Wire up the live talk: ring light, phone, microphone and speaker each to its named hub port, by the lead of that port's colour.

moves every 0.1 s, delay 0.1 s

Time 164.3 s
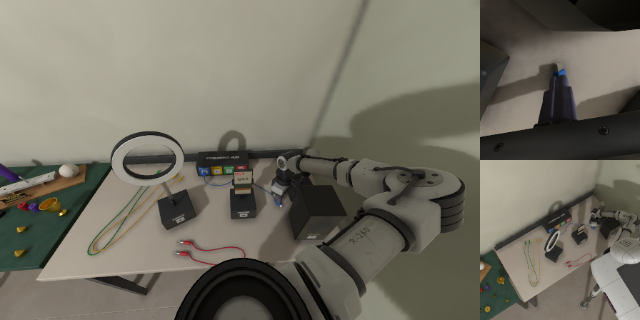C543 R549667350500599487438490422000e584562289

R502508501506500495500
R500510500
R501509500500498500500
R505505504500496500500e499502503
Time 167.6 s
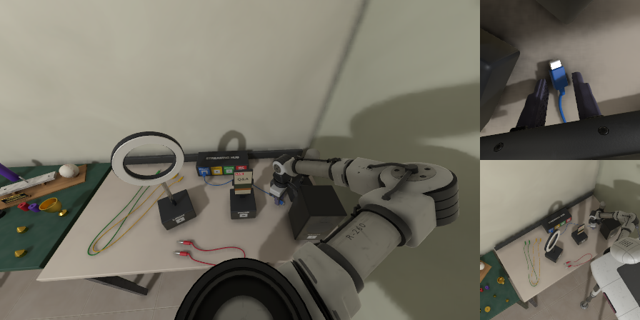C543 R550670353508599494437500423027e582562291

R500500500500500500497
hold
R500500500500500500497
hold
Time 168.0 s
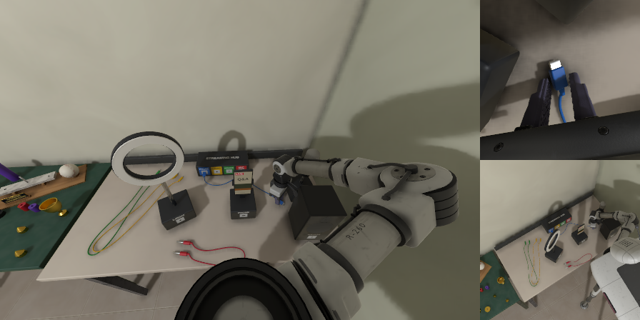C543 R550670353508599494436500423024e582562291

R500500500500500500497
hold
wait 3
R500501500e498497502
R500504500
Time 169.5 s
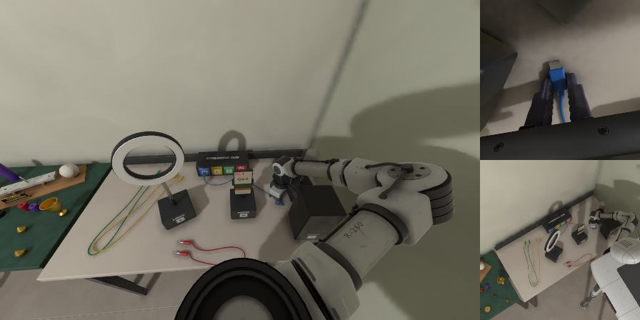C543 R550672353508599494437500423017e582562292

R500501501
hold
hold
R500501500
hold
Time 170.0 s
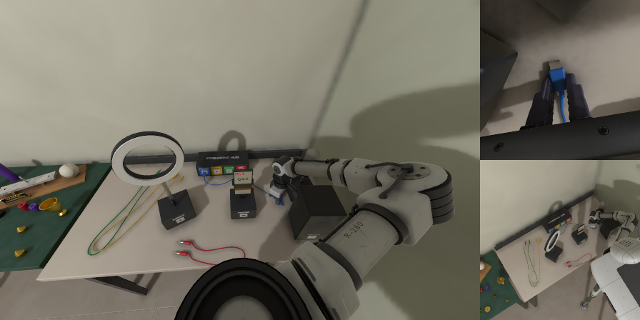C543 R550672353508599494436500423017e582562292

R500501500500500500503
hold
R500500500
R500497500501500502500
R500495500502500503497
hold
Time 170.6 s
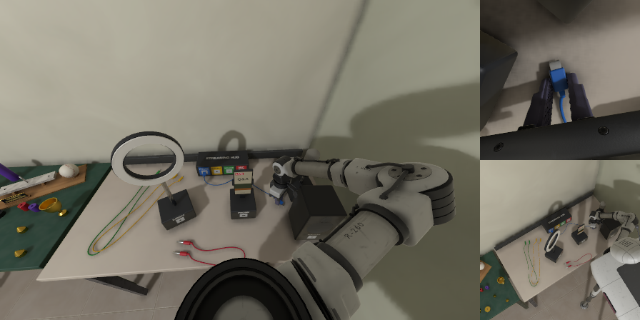C543 R550672353507600494437500423020e582562291

R500499500
R500500500500500500496
R500500500500500500509
R500501500
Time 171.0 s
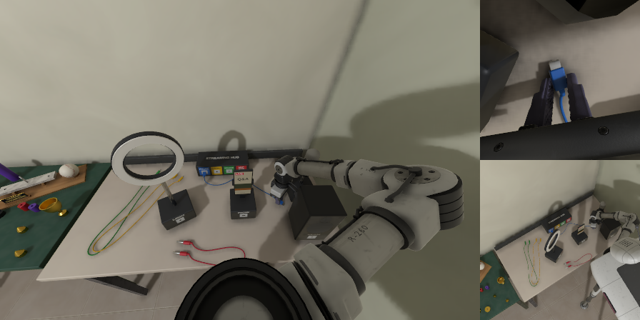C543 R550671353505600495437500423018e583562289

R500502500500500500509
R500504500
R500506500
R500507500500500500509
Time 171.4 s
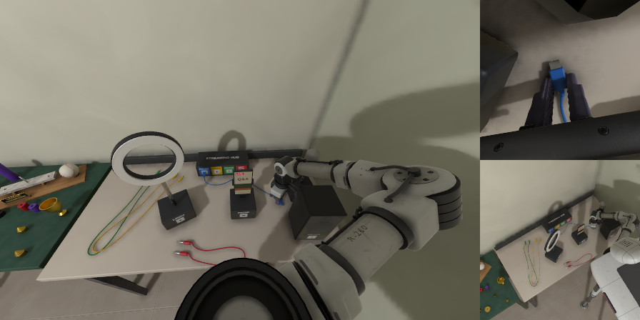C543 R550672353505600495437500423017e583562289

R500506500500500500509
hold
hold
R501491504501498501490
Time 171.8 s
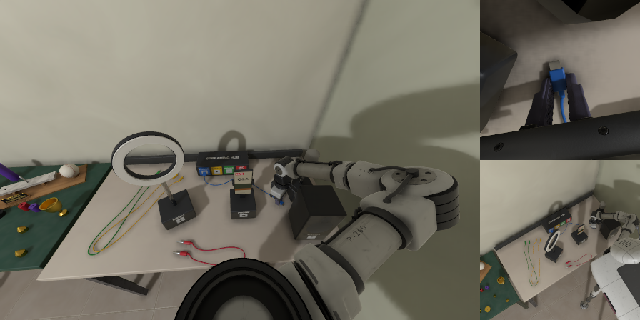C543 R550672354505600496437500423017e583563290

R499477509501495501500e498486497
R486468517501492501500e493483505
R471469523500488502500e488489516
R461477526500486502500e485496523
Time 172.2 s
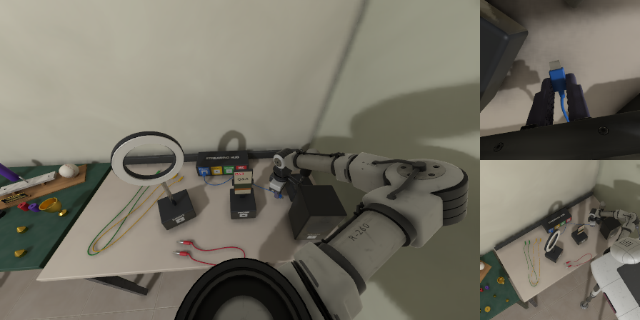C543 R546662359504600497444500417016e582559290

R456485525500485502500e482500527
R452490522500485502500e480503529
R450493519500484502500e479504528
R449495517500483502500
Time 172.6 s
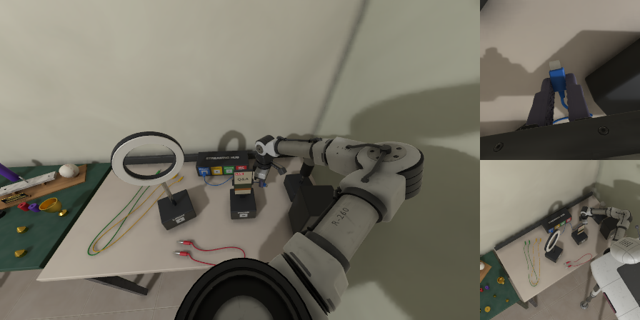C543 R524656369501600498467498406016e572559304

R449496514500483501500
R448497509499482501500e474506527
R447497504499480502500e473505525
R448498496499478502500e475503521
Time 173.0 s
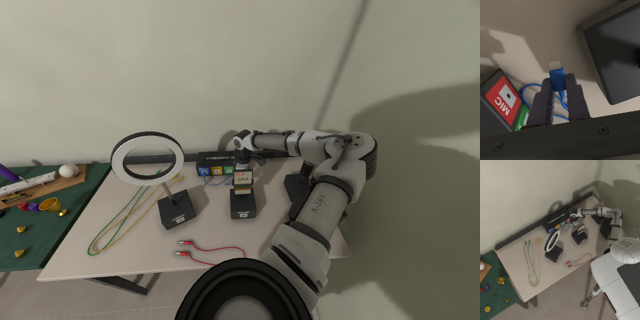C543 R504654373501600497490497401016e564561313

R450497488499476501500
R455496477500473501500
R462496466499472501500
R473495457499472501500e495493501
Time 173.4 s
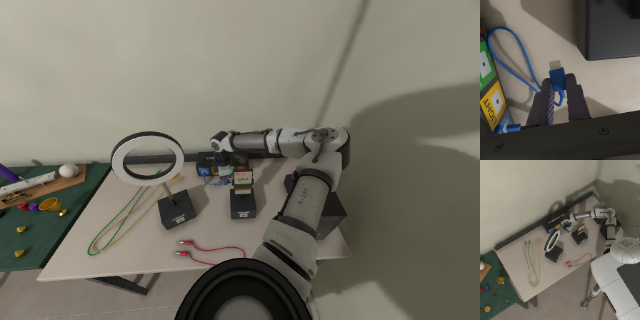C543 R482653364501600496533496406016e554562321

R481494452499472501500e500490497
R491495449500471500500e506491493
R500496449500471500500e511490489
R511496450500471500500e516489484
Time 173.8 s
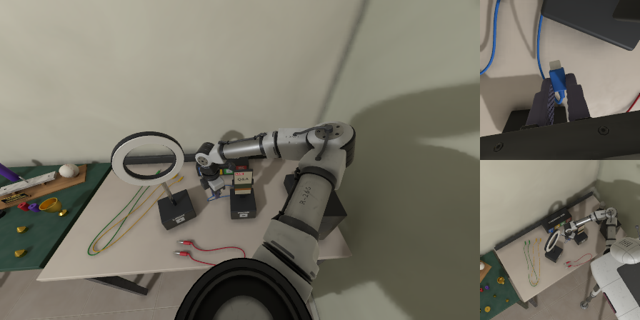C543 R477651345502600497565496424016e555558319

R520496453500471500500e523489478
R532498461501471500500e531493470
R541500470502471500500e544507460
R547502480502472501500e546509451
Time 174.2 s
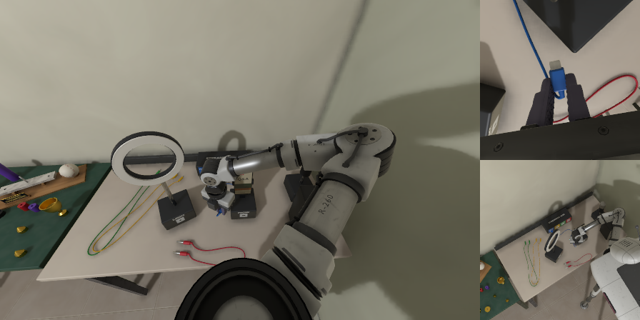C543 R488650327503600500591498459016e565554310

R549504487503474501500e540501446
R546507493503478500500e531496450
R540511497503482500500e522498458
R532515499503486500500
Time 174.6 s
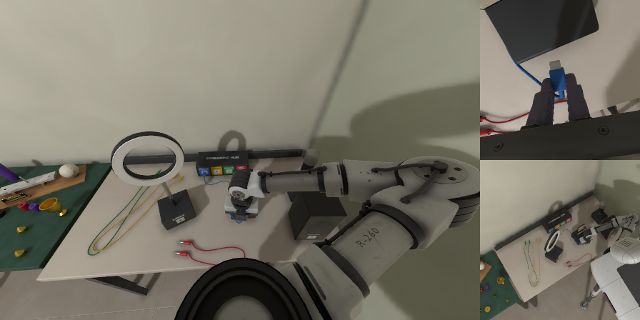C543 R510653322500600507600500497016e584556284

R523516500503490500500
R512516500503494500500
R505514501503497500500
R501508500
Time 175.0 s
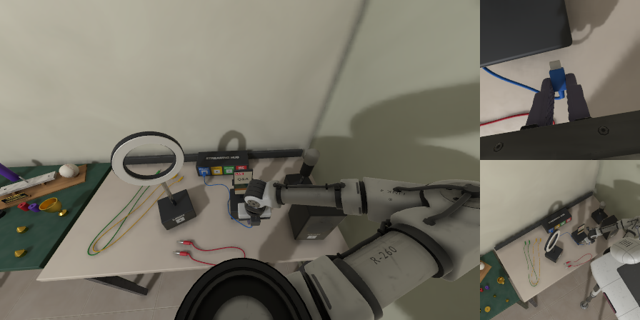C543 R516659322499599511600500508016e588559277

hold
hold
hold
R485506501500499499500
R472512502
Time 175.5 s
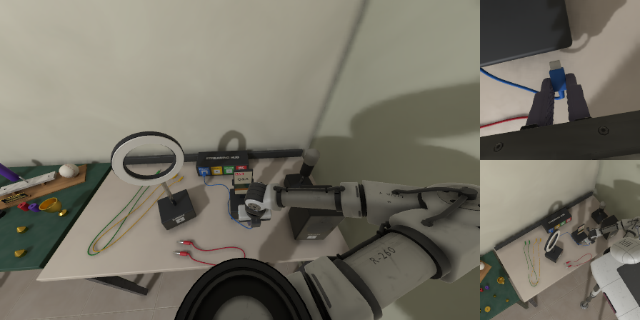C543 R516660322499599511600500508016e587561280

R477512504e489514530
R492507505
R499502503500500500500
hold
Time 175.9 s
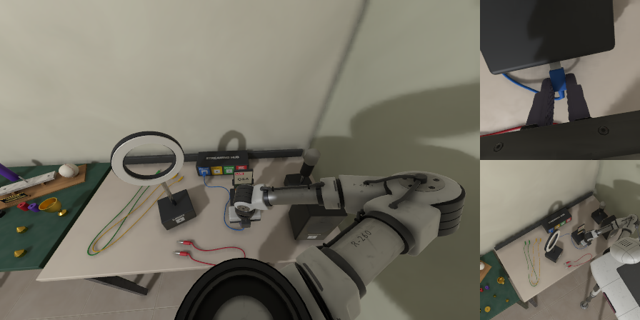C543 R508664323500599511600499509016e584565288

hold
hold
hold
R500499502
R500499504
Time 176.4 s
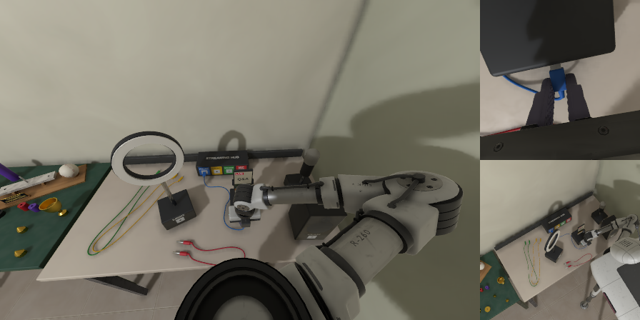C543 R508664323500599511600499509016e584565289

R500500504
R500500504
R500501505
R500503506
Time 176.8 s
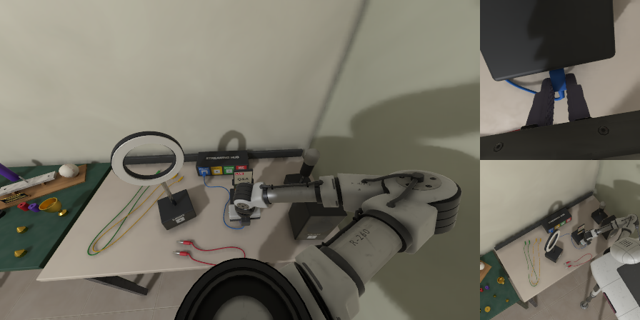C543 R508664325500599511600499509016e584565289

R500504506
R500505507
R500505509
R500504509
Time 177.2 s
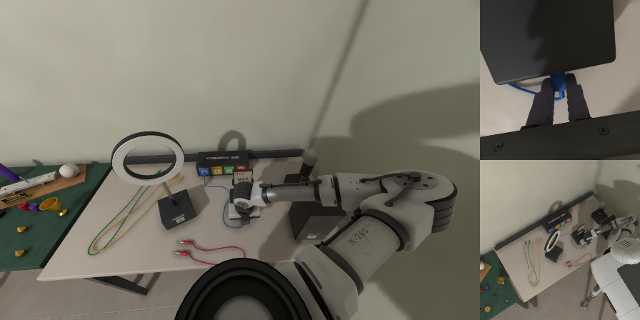C543 R508664326500599511600499509016e583566290

R500504510
R500505512
hold
hold
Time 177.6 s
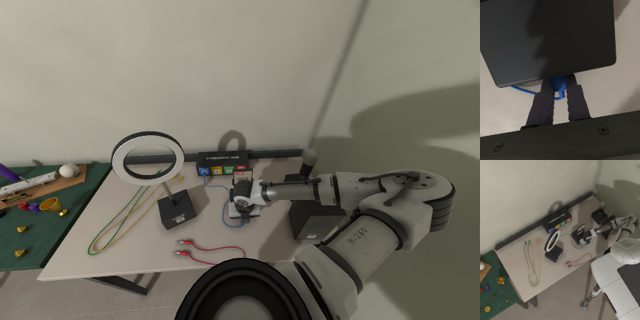C543 R507664327499600510600500509016e583566291

hold
R500502504
R500500499
R500500498
hold
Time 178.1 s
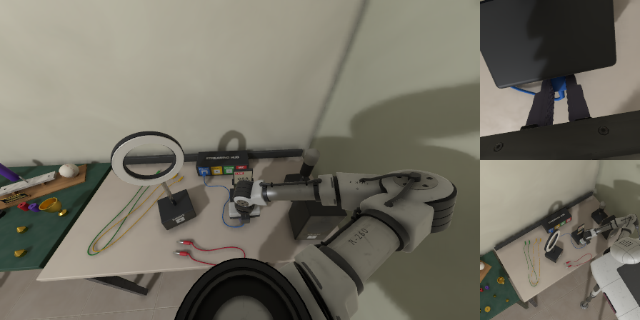C543 R508664327499599511600500509016e584566289

hold
R500499498499500500514
hold
hold
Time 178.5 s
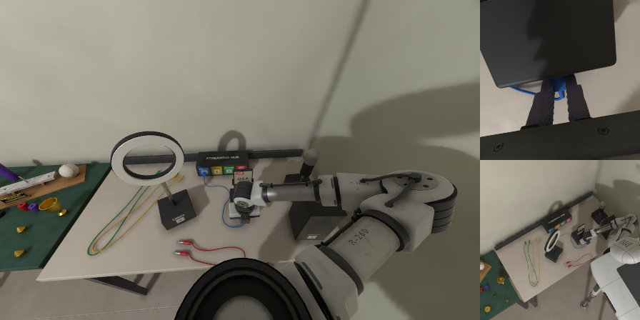C543 R508664327499599511600500509016e584566289

hold
hold
hold
R500497500
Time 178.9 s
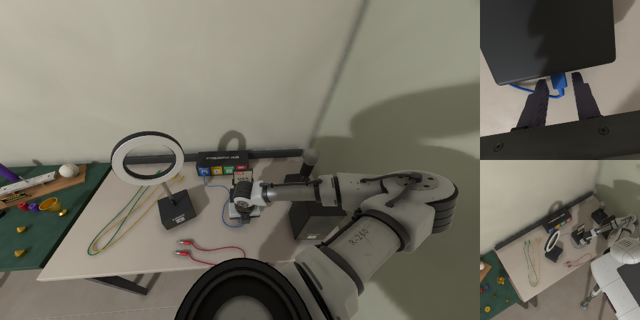C543 R508664326500599511600500509030e584566289

R500489499
R500484499500499500500e499485496
R498483499500497500500
R493484497500493500500
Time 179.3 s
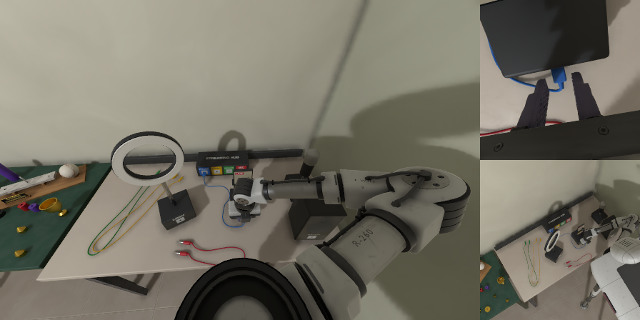C543 R507659326499599511599499511030e583561288

R486483494499488500500
R476485491498482499500
R465491488497475499500
R458496486496470499500e475499537
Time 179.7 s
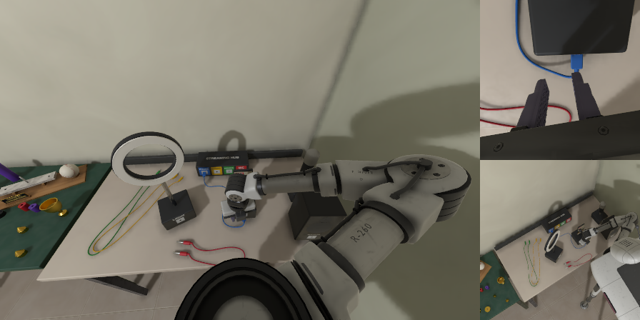C543 R500653323498600509595499531030e581558291

R455499484496469499500e468501542
R454501484497469499500e464504543
R455502484497468498500e459506543
R456504484497468498500e455508541
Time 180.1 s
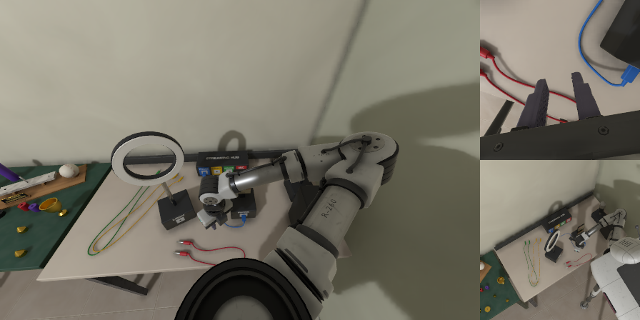C543 R480652316498600503571500571030e568558308

R456506484498468498500e451509538
R457510484498469497500e446511536
R457515485498469497500e443515533
R464519487499474498500e449516525
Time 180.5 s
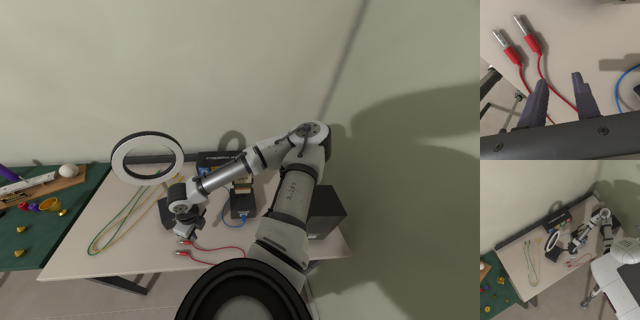C543 R462656308502600499530500595030e546562325

R476520491500482499500
R487516495500490499500
hold
hold
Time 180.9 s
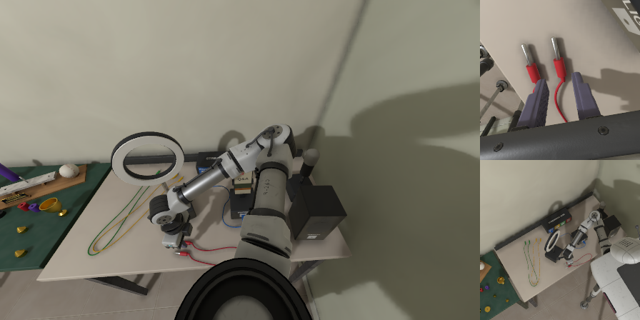C543 R452664305504600499507501600030e528569333

hold
hold
R500512501500501501500
R501523502501502501500
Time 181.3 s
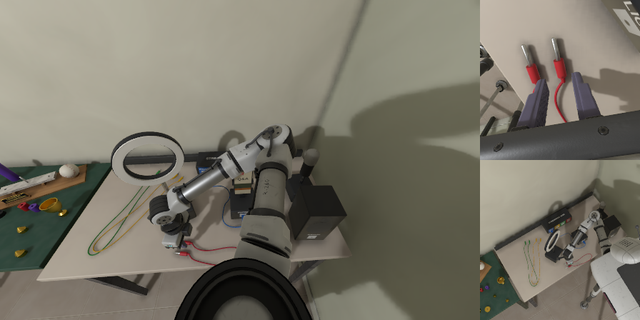C543 R452664305504600499507500600030e529569333

R501523501
R500516501
R500509500
R500503500
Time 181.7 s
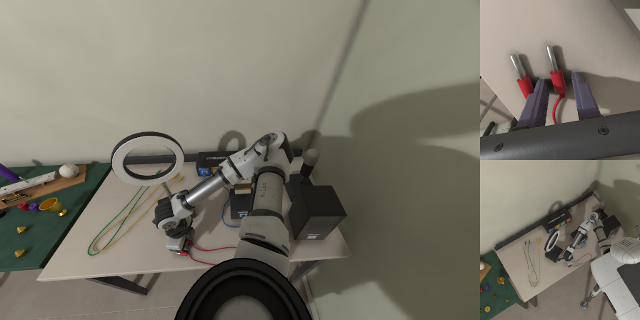C543 R452672306503600500509500600030e528575334

R500501500500500500470
hold
hold
hold
hold
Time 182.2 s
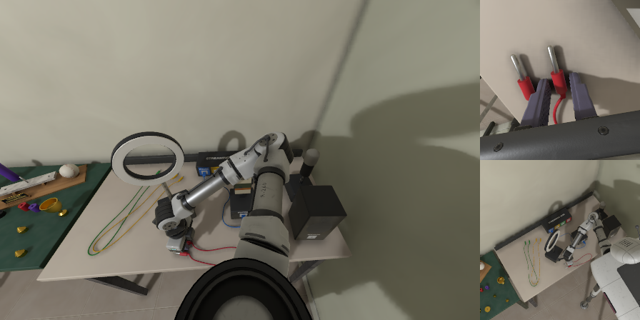C543 R452672305503600500508500600013e528575334

hold
hold
hold
R505489507500501501500e508487496
R509476513500503502500
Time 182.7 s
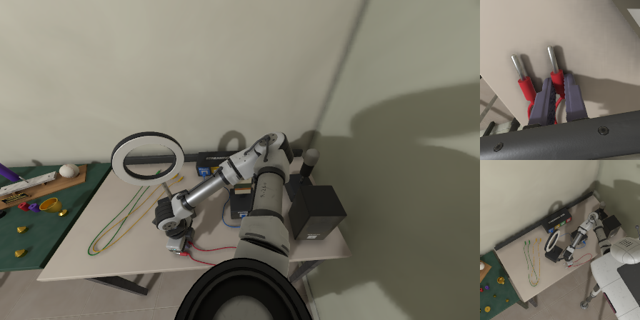C543 R453672306503600500509500600013e528575334

R513466520501507503500
R516463528501511505500
R519465535501515507500
R519470540502518508500e544484473
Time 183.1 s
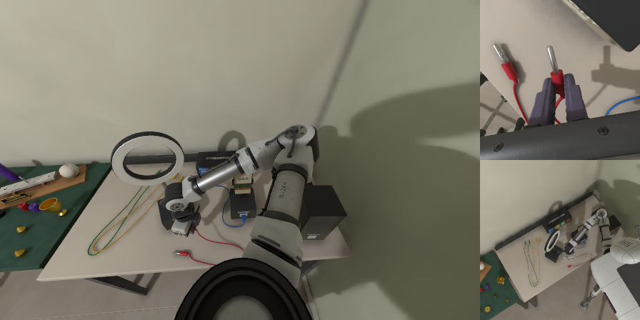C543 R459657316497600501521500598013e541565328

R518475544502521508500e537487474
R517479547503524507500e529492478
R516485550503525504500e519497486
R514490552502526502500e508497494
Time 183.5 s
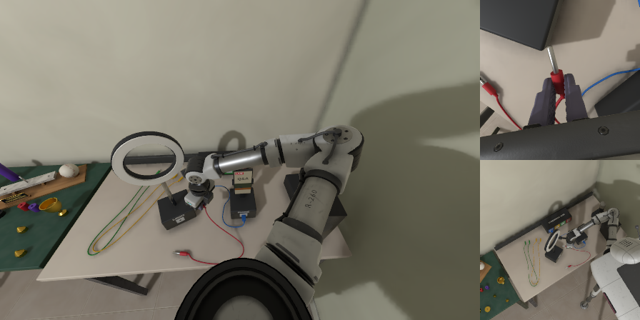C543 R466647335487599507552501586013e558560317

R513495553500526500500e497500502
R512498553498526499500e490502508
R513502552496527497500e486505512
R516505550494527496500e483508514
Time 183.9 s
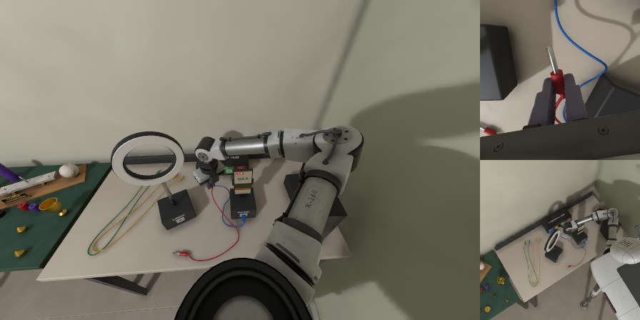C543 R472645361492599509583502555013e556561319

R523507545492526496500e485509512
R532508538490525496500
R541509526491521497500
R546510516493517498500e511509495
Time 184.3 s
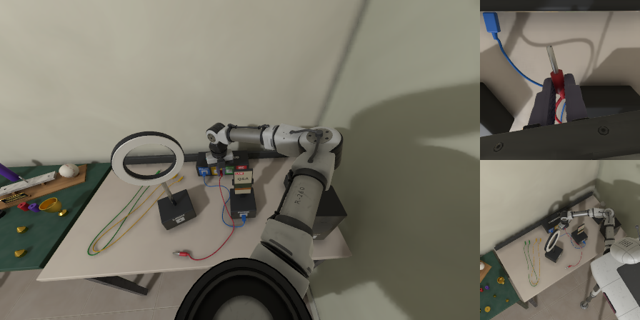C543 R485649377499600496598502521013e553565322

R545513508496513499500e515505491
R539517504499508499500
R526518502502504498500
R515515502504502498500
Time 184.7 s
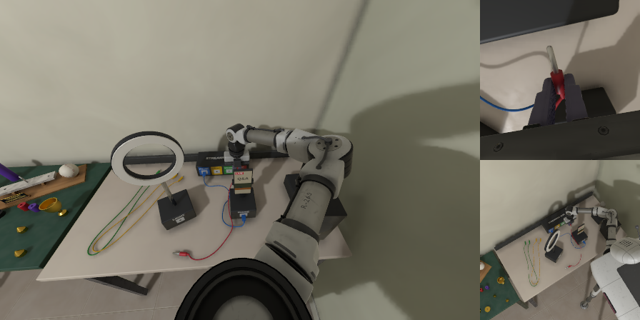C543 R502655380500600494600501508013e559568319

R506509502
R502503501
hold
hold
R504510501
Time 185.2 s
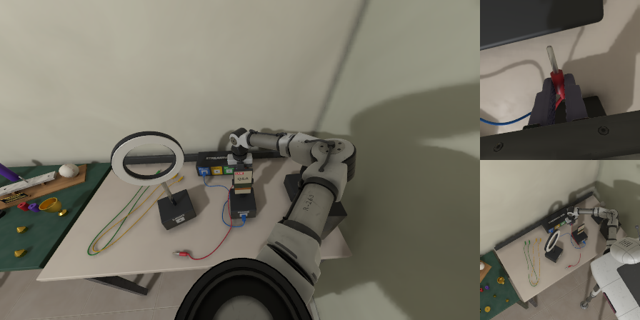C543 R503658381501600496600500507013e560569318

R508520502500501501500
R506518503
R502509505
R500504504
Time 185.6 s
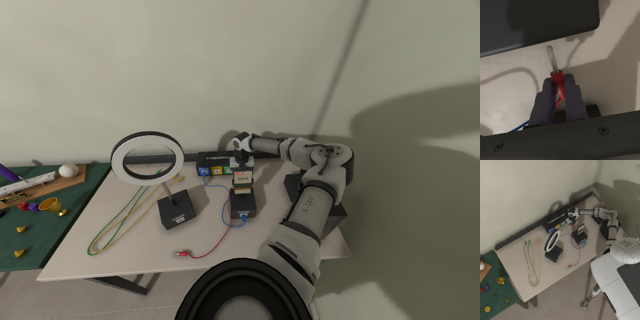C543 R505664381500600496600501506013e560574318

hold
hold
hold
R500499501
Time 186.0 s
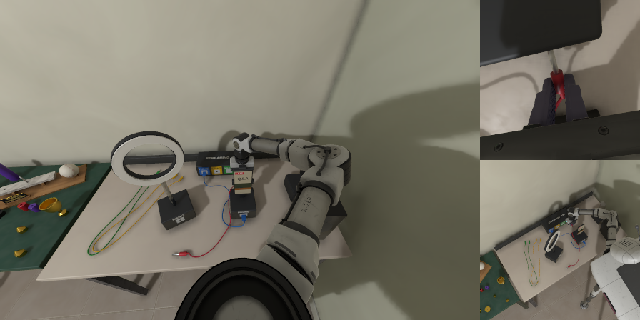C543 R505664382500600496600501506013e560574318

R500499503e497496502
R500500505
R500500506
R500500506
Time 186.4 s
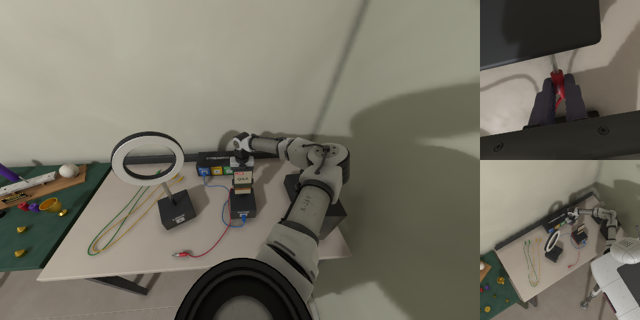C543 R506665384500600496600501506013e559574319

R500500507
R500499508
R499498508
R499498507
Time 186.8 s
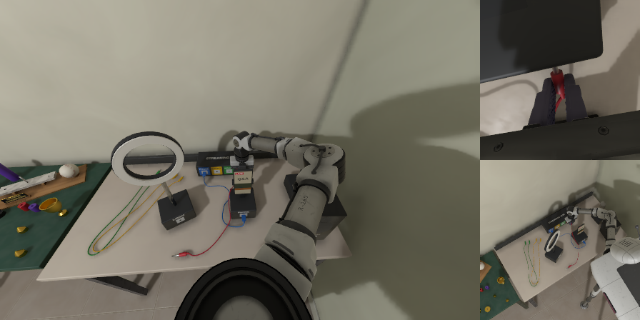C543 R505665386500600496600501506013e557575320

R499498507
R499498508
R499498508
R499498507
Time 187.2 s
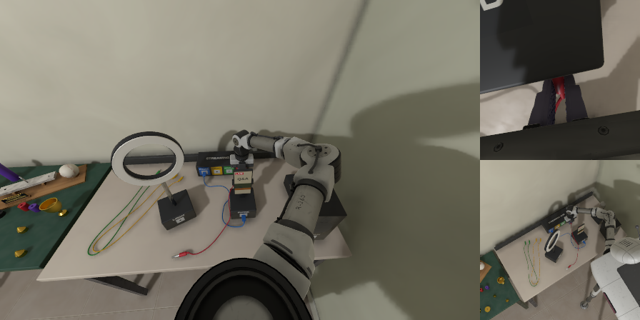C543 R505665388500600495600500506013e556576322

R499498508
R499498510
R499498511
R499498512
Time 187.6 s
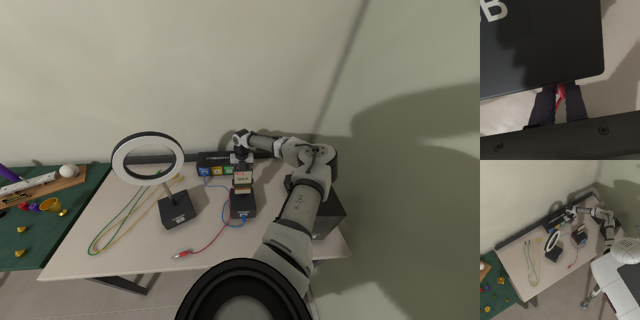C543 R505665390500600495600500506013e554577323

R498498512
R498498511
hold
hold
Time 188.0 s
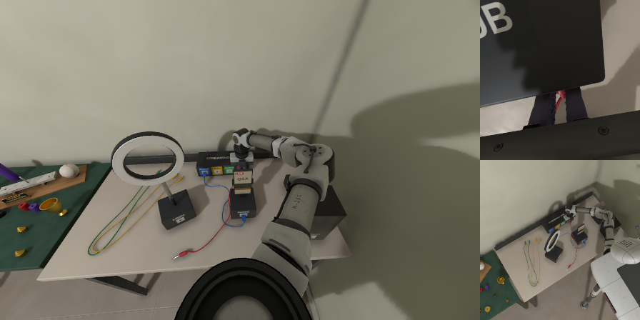C543 R505665392500600495600500506013e553577323

hold
hold
R498498502
R499498499
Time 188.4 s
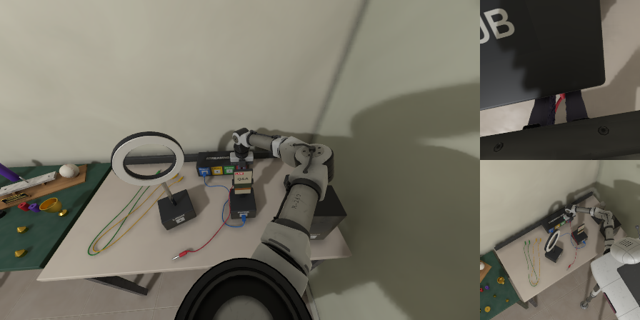C543 R505665392500600495600500506013e553577323

R499498498
hold
hold
R500499500
hold
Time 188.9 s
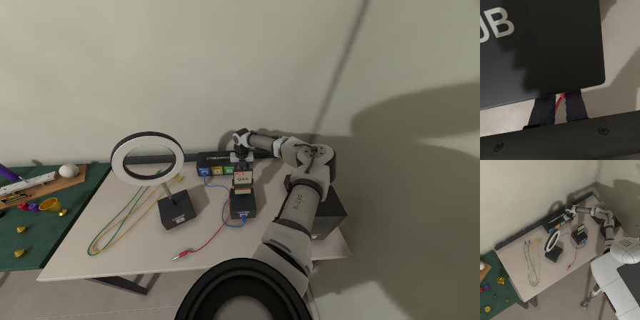C543 R505665392500600496600500506013e554577322

hold
R500499499
R500500500
hold
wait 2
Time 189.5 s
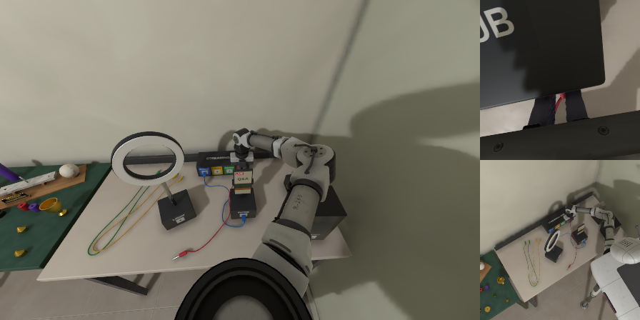C543 R505665392500600496600500506013e554577323

R500500500500500500517
hold
hold
hold
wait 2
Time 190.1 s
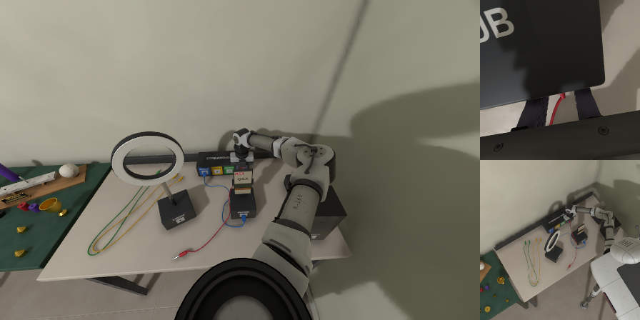C543 R505665392500600496600500506030e554577323

R500498500
R500490499
R501483498
R506482496501497500500
